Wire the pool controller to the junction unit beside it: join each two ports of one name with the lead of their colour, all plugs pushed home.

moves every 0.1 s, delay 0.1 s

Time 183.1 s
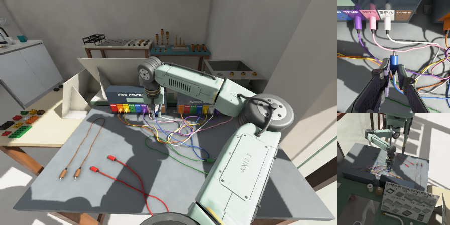C539 R481604375501598519600500497014e557555312

R443506520e452500531
R448511528
R463520531
R480528528
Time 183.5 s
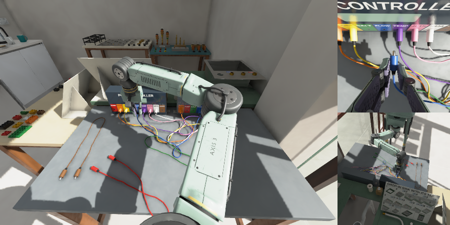C539 R457608384501598518600499497014e536556326

R493524519
R500517511501499500500
R502508505
hold
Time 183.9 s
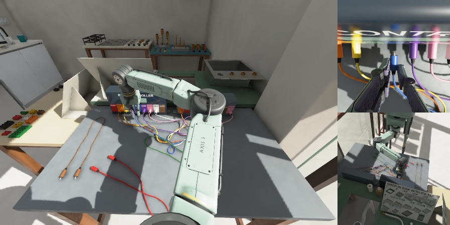C539 R454616391501598519600500498014e529562331

hold
hold
R500499504
R500499507e496498501
R500500508e496498501
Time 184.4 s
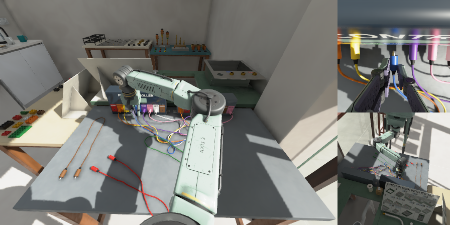C539 R454617392501598519600500498014e529563331

R501500508e497500501
R501500510e498501500
R501501511501500500500
R501501510502500500500
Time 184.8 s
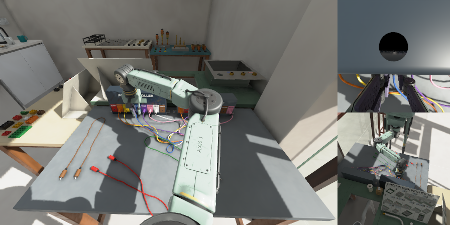C539 R454617396501598519600500498014e527562332

R501501509
hold
R500500507
hold
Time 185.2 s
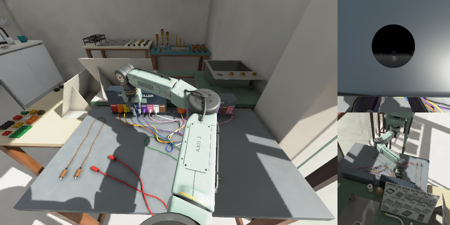C539 R454617398501598519600500498014e526563332

hold
R500500504
R500500501500500500513
R500500500
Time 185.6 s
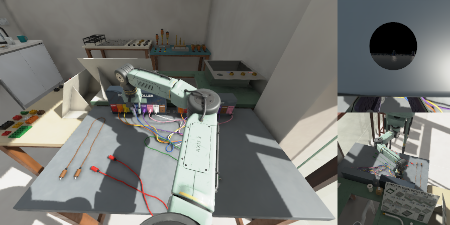C539 R454617397501598519600500498014e526563332

hold
hold
R500498499
R501492497
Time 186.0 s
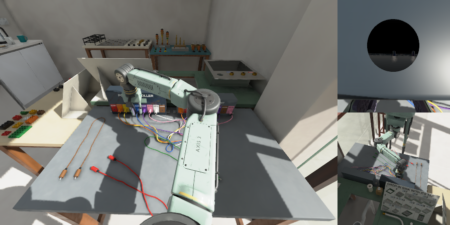C539 R454617397501598518600499498027e526563332

R503484492500501500500
R514479482500505500500
R527478471499510500519e530483484
R539485465498517501500e539483478
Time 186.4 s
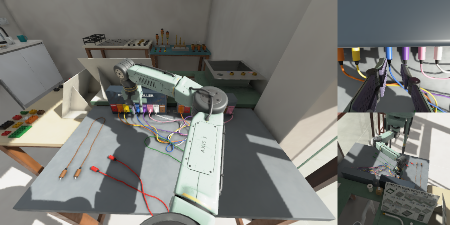C539 R458610391502598518600499493027e529560330

R545494463497522501500e542488475
R547501464497524501500e541493474
R548501463497525501500e541494470
R548500462496525501500e539494467
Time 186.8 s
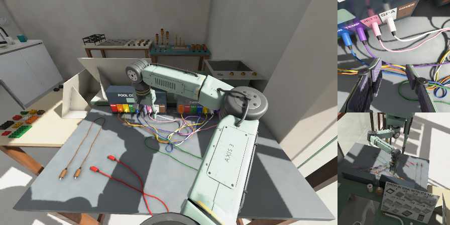C539 R477607375505599515592501461046e547554319

R548501463496525501500e537495465
R549501463497525501500e537496460
R549501462497525501500e536497456
R548501462497526502500e533498453
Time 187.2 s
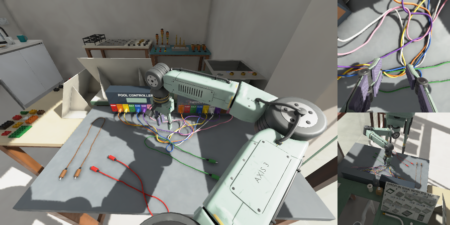C539 R498607359508599509572501431046e564552303

R547501463498525502500e530499450
R549501463498525502500e528501446
R547500464498525502500e524502445
R548500463498525502500e520503441
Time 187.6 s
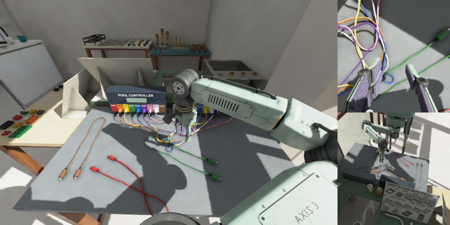C539 R516607345507600505546501411046e578552281

R547502463498524502500e516505440
R540508469498520502500e511507449
R531514476499515501500
R518516486499509501500
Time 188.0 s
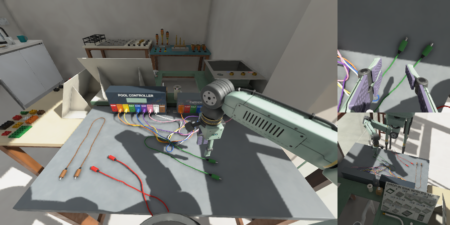C539 R537610329504600501510500400046e585554256

R507514495
R501508500
R500503500500500499500
hold
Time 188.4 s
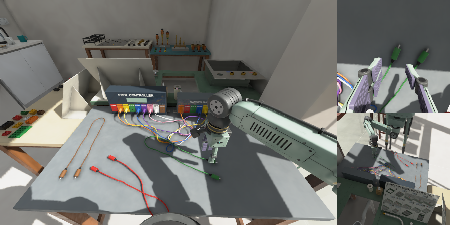C539 R540615326503600500505500400046e587558250

hold
R502505501500508500481
R504511501500517500500
R505516500500523500500
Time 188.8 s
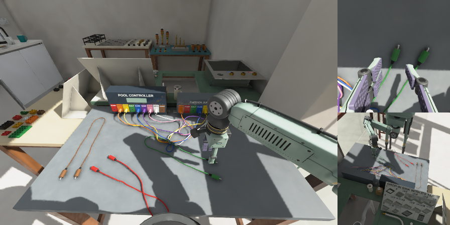C539 R541616326504600500496500400045e587557250

R505519500500526500500e500498498
R502518500500518500500
R500514500
R500510500
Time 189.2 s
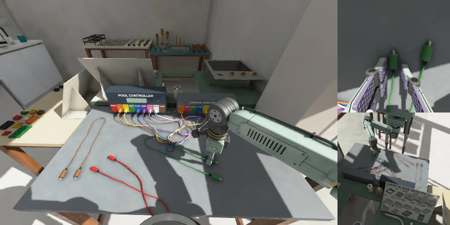C539 R542624326503600498467500405027e587557250

R500506500501500500473
hold
hold
hold
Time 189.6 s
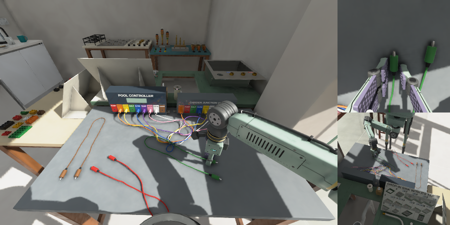C539 R542626326504600500467501406022e587559250

hold
hold
hold
hold
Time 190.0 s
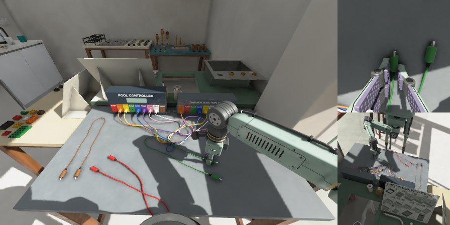C539 R542626326504600500467501406013e587559250

hold
hold
R500492500
R500480501499498500500
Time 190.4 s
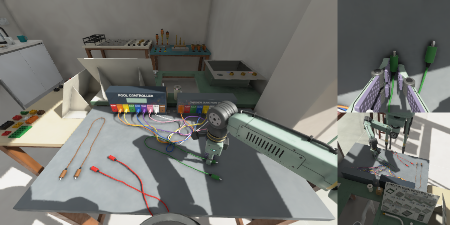C539 R542626326504600500467501406013e587559250

R499467508499488500500
R498461516500476500500e496489513
R497469528500467500500e496495526
R495481539500461500500e497504538
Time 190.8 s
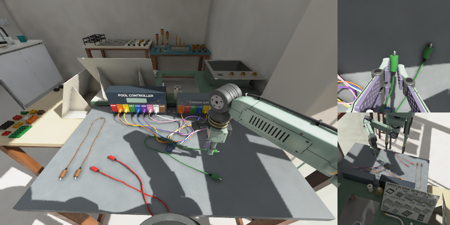C539 R542613330504600500485500401013e586555252

R494491546500458500500e496509544
R495497546500458500500e494511543
R494500546501458500500e492512541
R494501546501459499500e489511541
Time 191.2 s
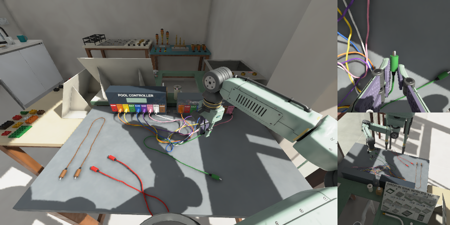C539 R540607348502600501545500411013e584558270

R494501546501458499500e487511540
R495501545501458500500e485509537
R495501546501458500500e483508536
R495504547501461500500e480509537
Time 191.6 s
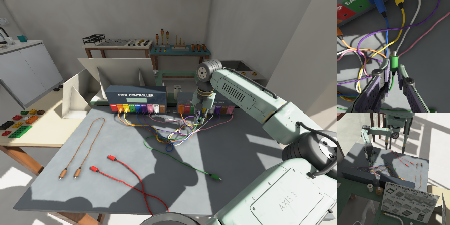C539 R537608371501600502592500462013e578562288

R496515543501471499500e481510532
R498524534502485499500
R499522522502494500500
R501517512
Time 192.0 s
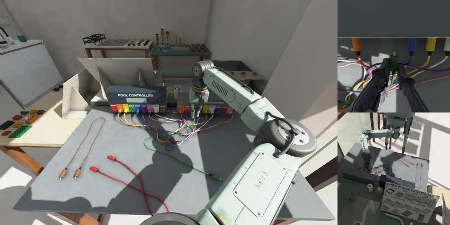C539 R536613386500600503600500496013e570567302

R501508505
hold
hold
hold
hold
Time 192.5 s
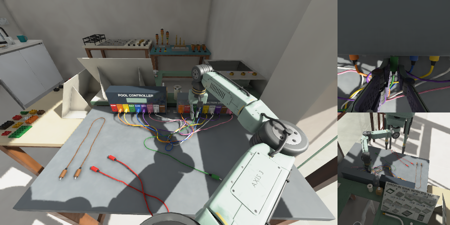C539 R536618390500600504600500498013e569570304

R500501504
R501501507
R500501508
R500500508
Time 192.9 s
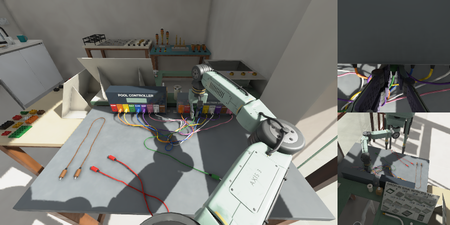C539 R536618392500600503600500498013e568570305

R501500510
R501501511501500499500
R501501511502500499500
R501501511
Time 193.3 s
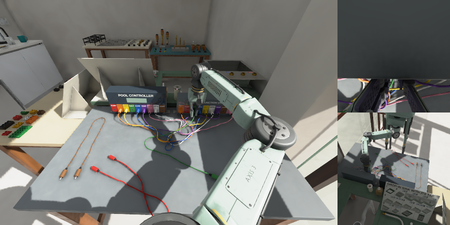C539 R536618395500600503600500498013e565570309

hold
hold
R501500504502500500500
R500500501500500500514
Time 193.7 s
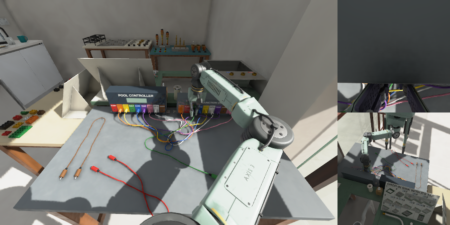C539 R536618395500600502600500498013e565570310

R500500500
hold
hold
R501499499
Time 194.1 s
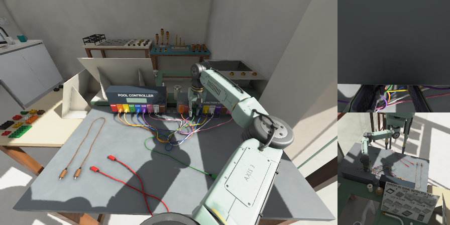C539 R536618395500600502600500498027e565570309

R500492497e502494496
R500484492500501500500e504488492
R501478477501509500500
R503477461501518500519
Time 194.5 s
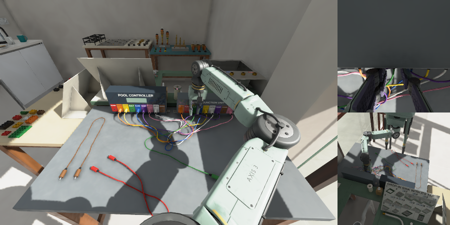C539 R536614393500600503600500498027e566567308

R504484449502529500500e528488458
R504494444503538499500e528489452
R504499442502542499500e524492453
R504500441502544499500e519489453
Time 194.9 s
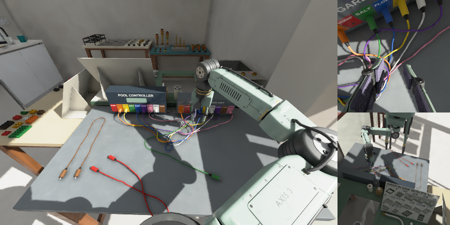C539 R537608373503600506591500458037e577562290

R504499442502544498500e514485454
R504500439501545498500e510483454
R504500440500544498500e506482456
R504500441500543497500e502482458
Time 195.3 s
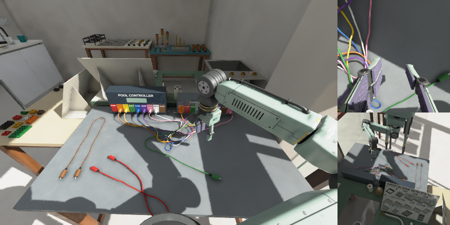C539 R539607344511599506538501408046e584556269

R504499440499544497500e499480456
R504500442499542497500e496481456
R504507448499537497500e496487461
R502513460498527499500e497494471
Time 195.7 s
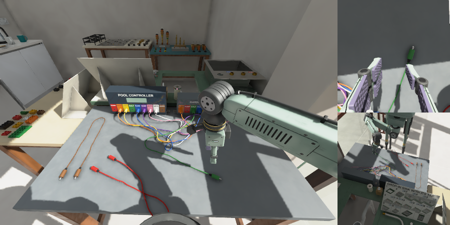C539 R541608319518598497476501403046e583548250

R501515477498516500500
R501514492
R500508499
R500502500500500500500
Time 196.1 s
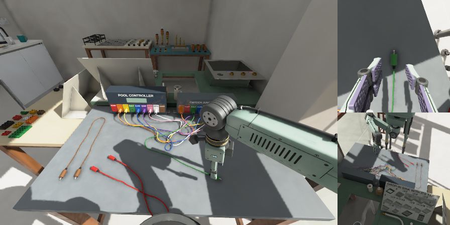C539 R541614310517598492458500409046e583548241

R500500500
hold
R500501500500500500481
R500506500
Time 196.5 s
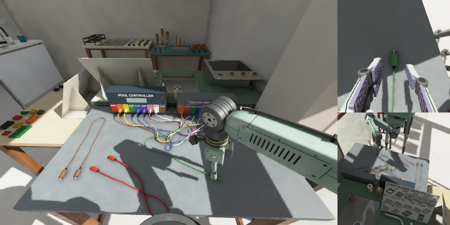C539 R541614310517598492458500409046e583548241

R499512500
R499517500
R500519500500499500500
R500517500
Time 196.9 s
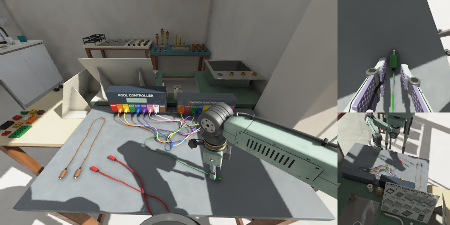C539 R541619310517598492457500410027e584550243

R499514500
R500509500
R500505500
R500502500
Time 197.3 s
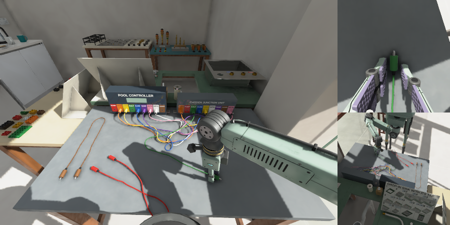C539 R541625310517598492458500409027e585553244

hold
hold
R500502500499500500473
hold
hold
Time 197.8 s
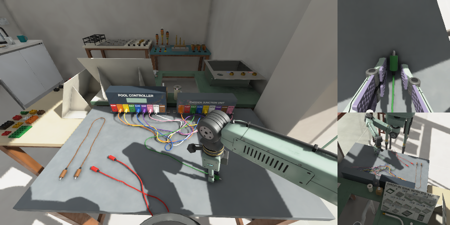C539 R541625310517598493458500409026e585553244

hold
hold
hold
hold
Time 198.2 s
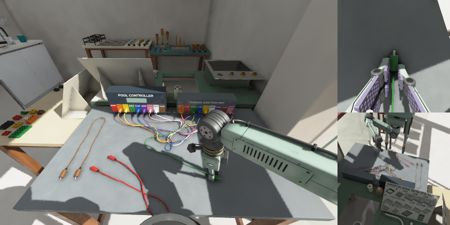C539 R541625310517598493458500409014e585553244

hold
hold
hold
R501492499
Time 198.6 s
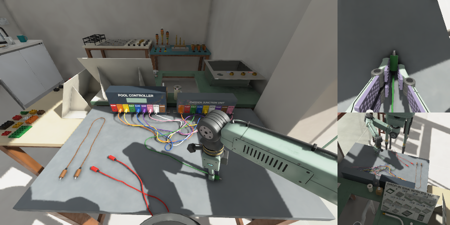C539 R541625310517598492458500409014e585553244

R501480500500499500500
R500464503500494500500e494485494
R496455506500487500500e493484500
R481462517499481500500e495485522
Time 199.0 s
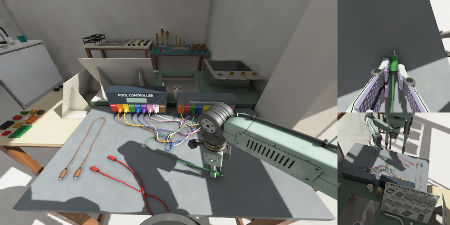C539 R541616311517598493462500407014e583549242

R465476529499476500500e499498551
R455489537500473500500e498509568
R452498538500472500500e492508569
R453501536500473500500
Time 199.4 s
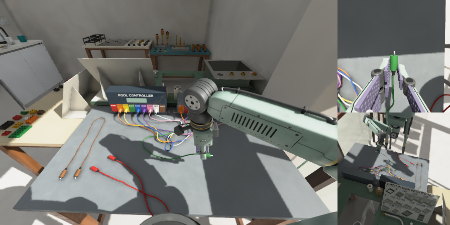C539 R531605320519598498490500400014e582548261

R452501536501473500500
R452502538501473501500
R453502537501473501500
R452502537501473501500e470503547
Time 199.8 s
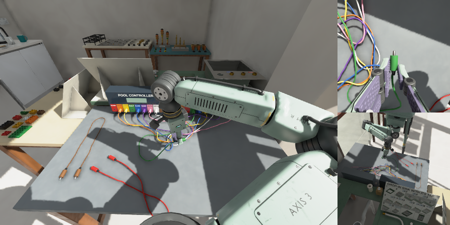C539 R507605338518598506536499407014e573548288

R452502537501474500500e469503543
R453502537501473500500e467506540
R453502537501473501500e466508537
R453502537501473501500e465509534
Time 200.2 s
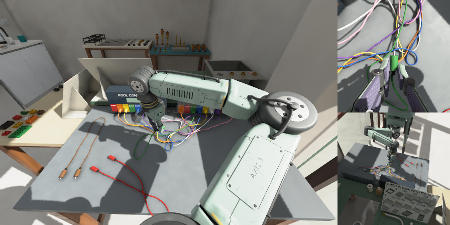C539 R489605352515598512566499425014e559550308

R452502538501473501500e463509531
R451503538501473501500e461510529
R452502538501473500500e460510526
R453503538501474500500e459511523
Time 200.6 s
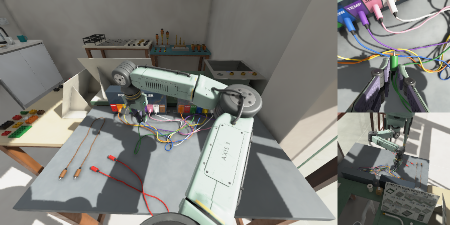C539 R465606371507598517593499463014e542554322

R455505538501475501500e459512520
R468516534501483501500e469515515
R482524528501492501500e480515510
R494523520e490512506
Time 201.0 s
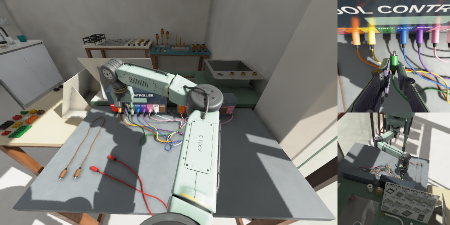C539 R446610386501598518600500496014e524559332

R500515511e497508503
R502508505501500500500e501506501
hold
hold
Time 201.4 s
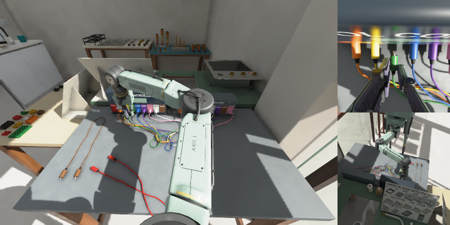C539 R445617392500598519600500498014e521564333

hold
R500499504
R501499508500499500500
R500500509
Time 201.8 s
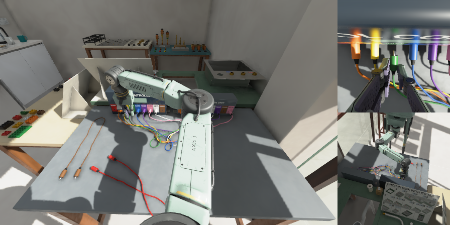C539 R445617392500598519600500498014e521564334

R500500508
R500500509
R501500511502500500500
R501500511
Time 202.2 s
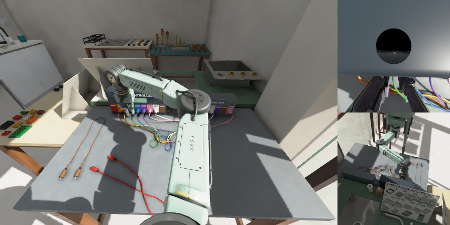C539 R445617396500598518600500499014e519564334

R501500511
hold
hold
R500500504502500500500
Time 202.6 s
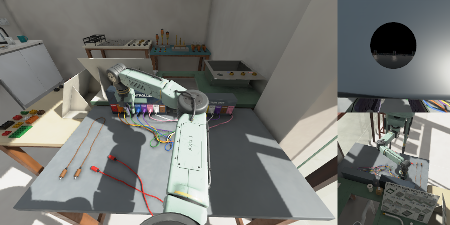C539 R445617398500598518600500500014e518565335

R500500501500500500513
R500500500
hold
hold
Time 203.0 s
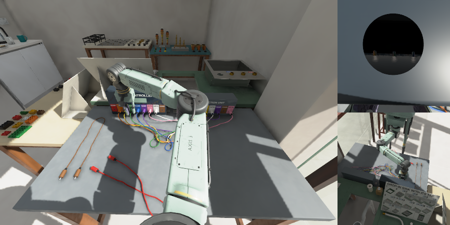C539 R445617397501598517600500499025e518565334

R500498499
R500492497
R500485492500499500500e505489496
R499480477499495500500e511486494
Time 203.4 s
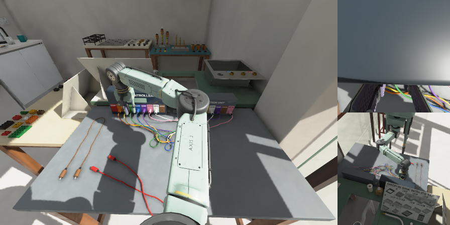C539 R445614396500598518600500500027e518564334

R498478462498489500519e516487493
R498486452497481500500e522493492
R497495445497473499500e523499493
R497500443496471499500e518503495
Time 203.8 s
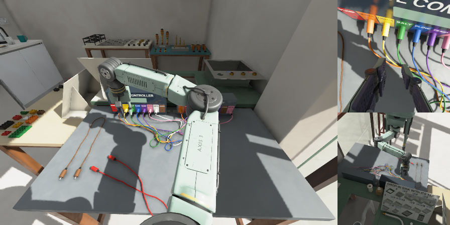C539 R444607382497599516599500517030e525559331

R497501442495470498500e514504496
R497501442495470498500e511505497
R497501442496470498500e507504498
R497501443496471497500e503504500
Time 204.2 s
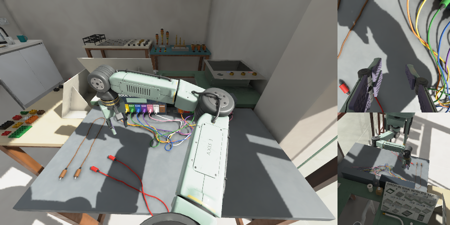C539 R443607357494599509582499558046e533560329

R497503444496471497500e497505502
R497509452497476497500e496506503
R498514461498481498500e496507503
R498516478498489499500
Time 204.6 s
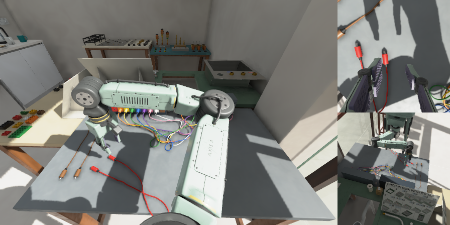C539 R441610332496600503549499587046e533562329

R499514492
R500508498
R500503499
hold
